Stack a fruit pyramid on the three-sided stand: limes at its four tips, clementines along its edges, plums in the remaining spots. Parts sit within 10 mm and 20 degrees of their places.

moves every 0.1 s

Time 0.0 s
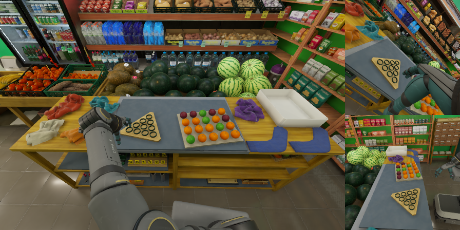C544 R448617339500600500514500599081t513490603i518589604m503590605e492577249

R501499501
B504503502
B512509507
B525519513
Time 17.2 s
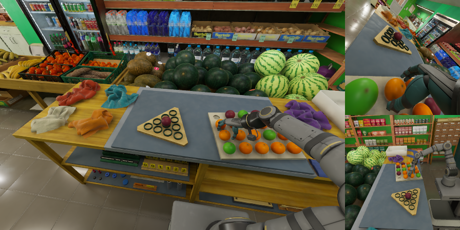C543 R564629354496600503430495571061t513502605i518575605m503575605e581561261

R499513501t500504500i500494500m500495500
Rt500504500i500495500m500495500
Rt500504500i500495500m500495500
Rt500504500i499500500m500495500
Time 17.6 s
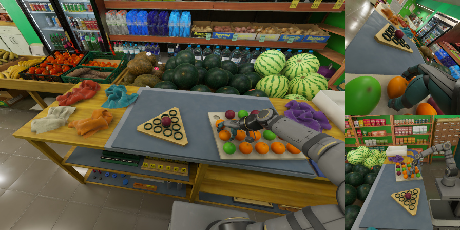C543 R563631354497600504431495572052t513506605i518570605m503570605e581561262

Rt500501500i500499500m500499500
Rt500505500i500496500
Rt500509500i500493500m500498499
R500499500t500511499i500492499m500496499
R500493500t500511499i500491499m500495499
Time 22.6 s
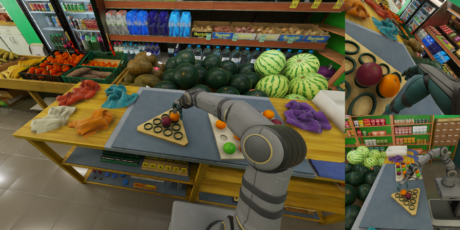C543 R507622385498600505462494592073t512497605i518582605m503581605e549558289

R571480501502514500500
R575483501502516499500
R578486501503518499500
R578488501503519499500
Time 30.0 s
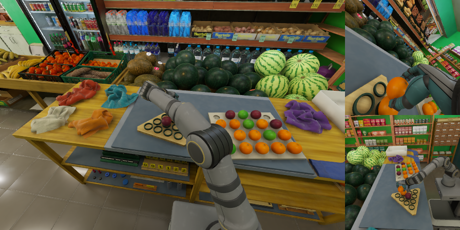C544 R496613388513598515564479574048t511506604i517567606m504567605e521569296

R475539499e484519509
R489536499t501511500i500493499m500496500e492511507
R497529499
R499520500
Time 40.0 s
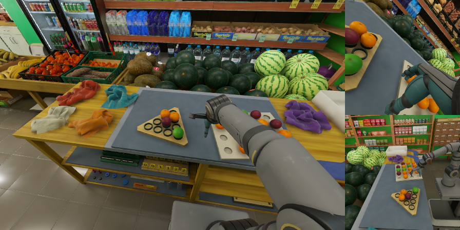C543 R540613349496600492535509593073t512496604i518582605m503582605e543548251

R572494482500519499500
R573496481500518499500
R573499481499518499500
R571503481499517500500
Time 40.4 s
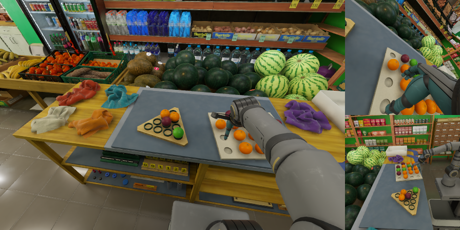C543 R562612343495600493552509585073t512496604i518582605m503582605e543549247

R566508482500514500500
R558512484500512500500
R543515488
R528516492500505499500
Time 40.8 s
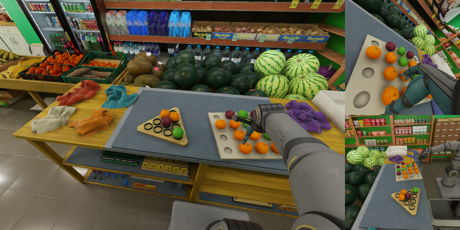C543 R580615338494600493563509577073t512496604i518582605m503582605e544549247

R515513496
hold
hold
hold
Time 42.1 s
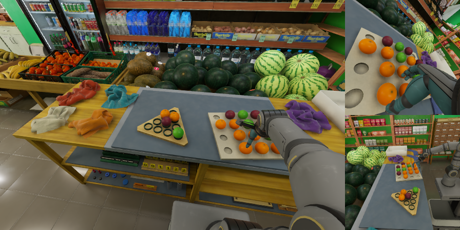C543 R583619337494600494565509576071t512497605i518581605m503581605e544548249

R497544497t500505500i500495500m500495500
R498538498t500504500i500494500m500495500
R499524499t500505500i500494500m500495500
R500513499i500494500m500495500
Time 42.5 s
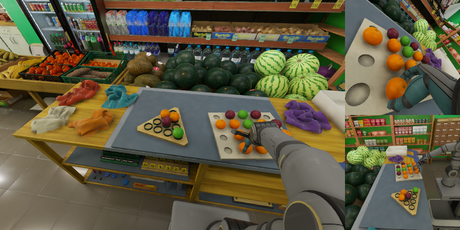C543 R583631337494600493565509575056t513504605i518572605m504574605e544548252

R500506500t500504500i500495500m500495500
Rt500504500i500499500m500495500
Rt500499500m500495500
Rt500501500i500499500m500499500
Rt500505500i500496500
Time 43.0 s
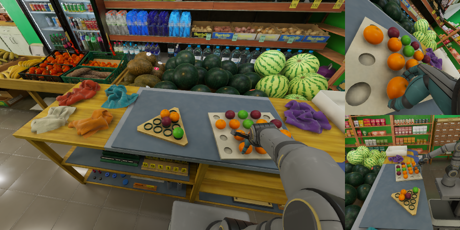C543 R583632337494600494565509576052t512505605i518571605m503569605e544548253

Rt501511500i500493500m500498500
R500499500t501512499i500492499m500497499
R499492501m500496499
R497484502t501511499i500492499m500495499
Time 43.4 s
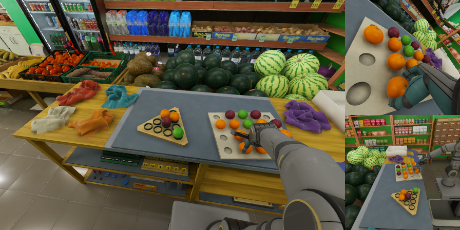C543 R582631337494600493565509575049t513508604i518569605m503569605e544548253

R487474506500501500500
R475467512
R460466518500502500500
R447467524500503500500
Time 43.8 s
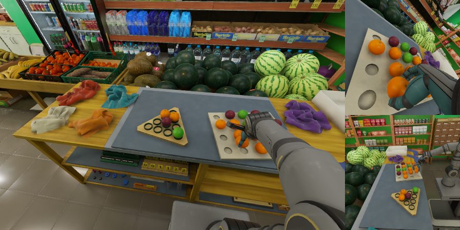C543 R575622340494600494566509575049t513508604i518569605m503569605e543548250

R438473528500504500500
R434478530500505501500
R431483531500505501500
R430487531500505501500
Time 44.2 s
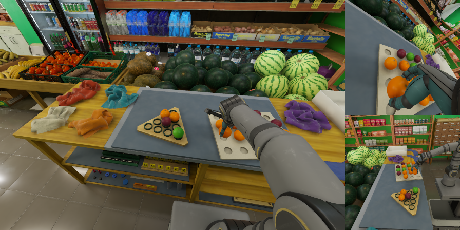C543 R555615349494600494570509571049t513508604i518569605m503569605e542548254

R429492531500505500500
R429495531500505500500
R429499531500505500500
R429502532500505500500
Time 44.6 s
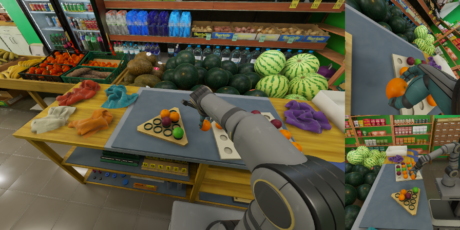C543 R534614358494600494573509567046t513509604i518567605m503568605e540549265

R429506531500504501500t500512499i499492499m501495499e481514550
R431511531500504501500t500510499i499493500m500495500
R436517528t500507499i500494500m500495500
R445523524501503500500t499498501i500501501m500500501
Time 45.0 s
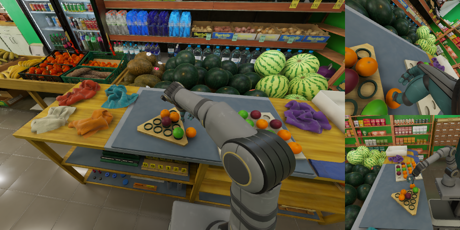C543 R513617367493600493576509564026t513522603i517558604m504562605e535554280

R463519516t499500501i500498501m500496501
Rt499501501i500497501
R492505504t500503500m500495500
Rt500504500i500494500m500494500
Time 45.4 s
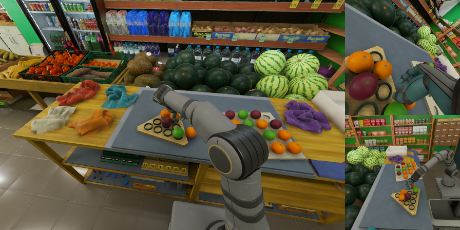C544 R508620368493600494577509563023t513521604i517556606m504558605e531557285

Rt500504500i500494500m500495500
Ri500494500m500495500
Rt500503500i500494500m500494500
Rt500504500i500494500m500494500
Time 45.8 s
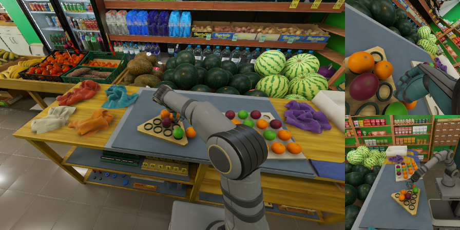C543 R506621370493600494577509563011t513526604i517548606m504551606e530558287

Rt500504500i500493500m500494500
Rt500504500i500494499m500494499
Rt500501500i500498500m500499500
R505498497t500495500i500513501m500509500
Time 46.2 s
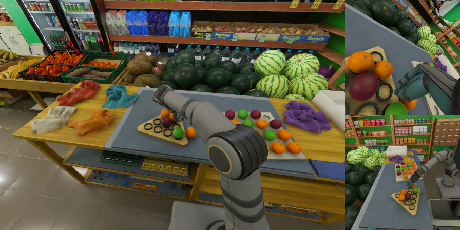C543 R506621370493600494577509563003t513529604i517544606m504546605e530558287

R510497494500499500500t500488500i500516501m500514500
R516495490501496499500t500484500i500518500m500516500
R520494487503491497500t500482500i500516499m500517500
R523493484505485496500t500482500i500520499m500518500
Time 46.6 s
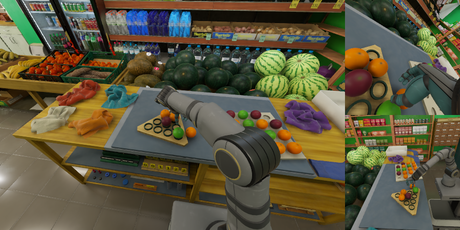C543 R510620367495600496574507567042t513511605i518565606m504566606e532556283

R524493483506480495500t500483500i500520499m500517500
R525495482506478495500m500513500
R525496483506479495500
R522499485505483496500
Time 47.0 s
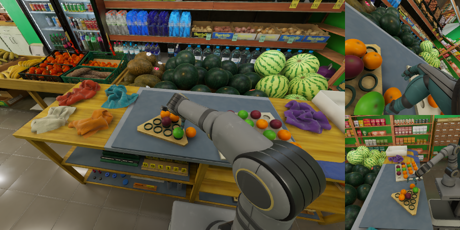C543 R518618362500600502558498582072t513497605i518582605m503582606e537551272

R519502487504489497500
R513504491502494498500
hold
hold
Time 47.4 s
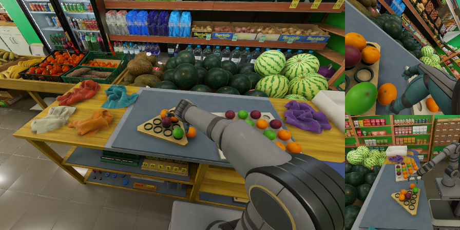C543 R521619360502600505551495586073t513497605i518582605m503582606e539549265

hold
R502500500
hold
Rt500501500i500499500
R501513501t500505500i500495500m500496500
R502532502500499500500
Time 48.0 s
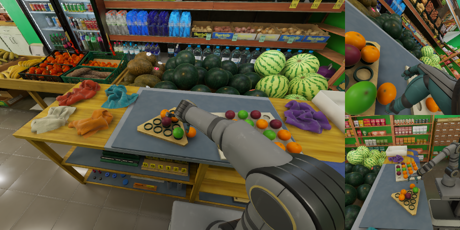C543 R522619360502600505551495586072t513497605i518581605m503582606e539549265

R502542503t500504500i500495500m500496500
R502540502t500504500i500495500m500496500
R501528502t500504500i500495500m500495500
Rt500504500i500495500m500495500
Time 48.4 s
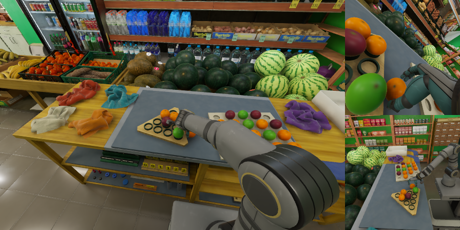C543 R522631360503600504551495586058t513504605i517574605m504576606e538550270

Rt500504500i500495500m500495500
R501503500t500504500i500495500m500495500
R501501500t500499500i501500500m500495500
Ri500501500m500495500
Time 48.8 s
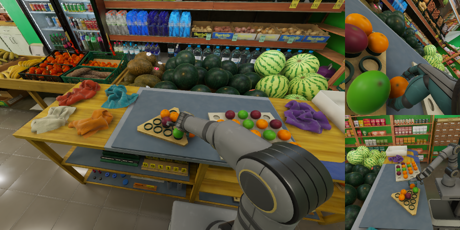C543 R522633360503600505551495586052t513506605i518571605m504570606e537550271

Rt500503500i500498500m500500499
Rt500509500i500495500m500500499
Rt500513499i500493499m500498499
Ri500493500
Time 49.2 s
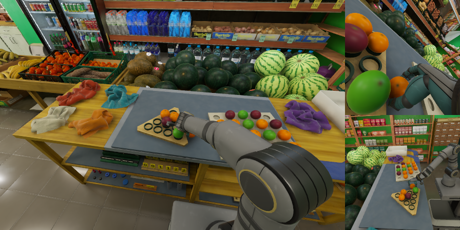C543 R522633360503600505551495586051t513507605i518570605m504570605e537550271

Rt501512500i499492500m500495500
R501494500
R501486500t501511499
R500473500500501501500i500492499
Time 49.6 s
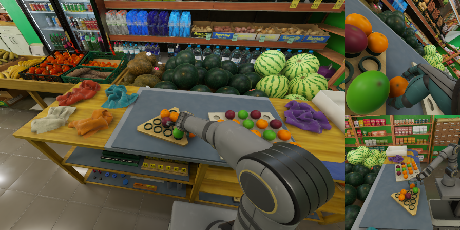C543 R522632360503600505551495586049t513508605i517569606m503569605e538550270

R500461501500502503500
R499456502501506507500
R498458503502510512500
R495466504503514517500
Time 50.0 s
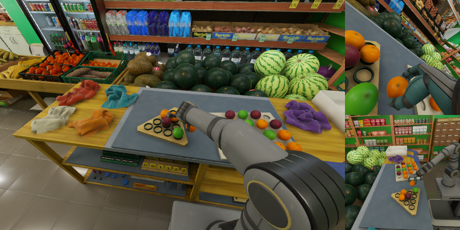C543 R522621361497600505555497584048t513508604i518569605m503569605e539549266

R492473506504516519500
R488481508504516520500
R485488509504517520500
R483496510504517521500
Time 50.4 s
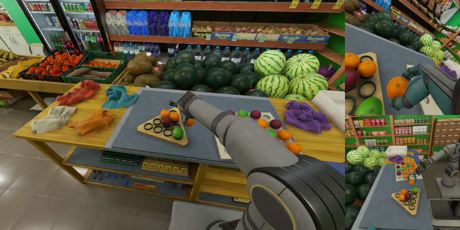C543 R519614362481598510566505575048t513508604i518569605m503569605e539549265

R482503511504517521500
R482509511504516521500
R482513511504516521500
R483517510504516520500
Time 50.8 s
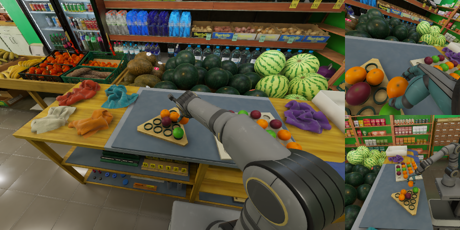C543 R512615366461590520577519561048t513508604i518569605m503569605e539550268

R483520510504515518500
R485524508503511514500
R487529507
R492528505
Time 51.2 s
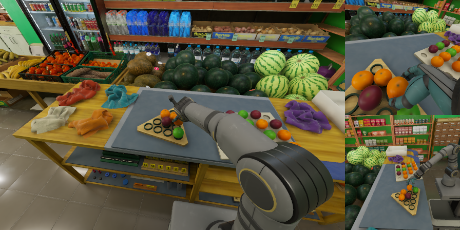C543 R506622369451582529580530552048t513508604i518569605m503569605e537551271

R496525503
R499517501
hold
hold
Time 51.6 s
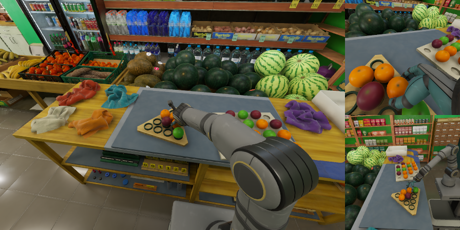C543 R505628370450581529580531551048t513508604i518569605m503569605e537551274

hold
hold
R500501501t501510499i500494499m500497499
R499502501t500505500i500497500m500499500
R499502501t500499500i500501500m500501500
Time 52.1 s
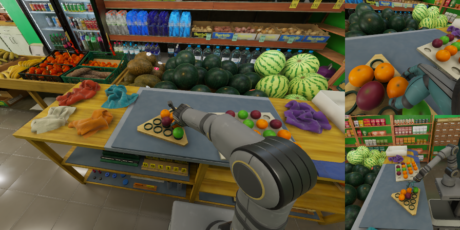C543 R505629370450581529580531551049t513508604i518569605m503569605e536552275

hold
Rt500498500i500501500m500502500
Rt500498500i500502500m500502500
R504495498t500496500i500504500m500504500
